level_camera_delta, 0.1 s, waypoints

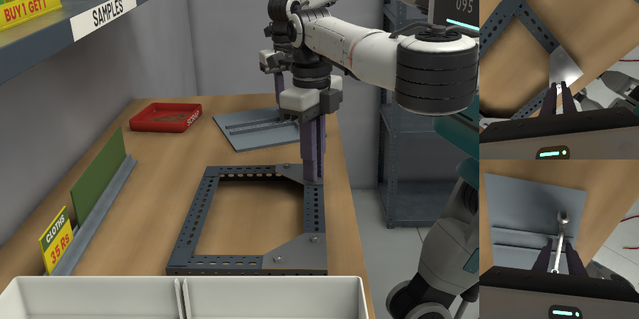R 97 450 1261, 3 100 0, 97 -3 26, 34. L 104 428 879, 0 100 0, 64 0 77, 12. Base. Camera 478, -3 41 91, 100 7 0

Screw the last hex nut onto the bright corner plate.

R500499500500499500466 L499499499500499500510 B500500500
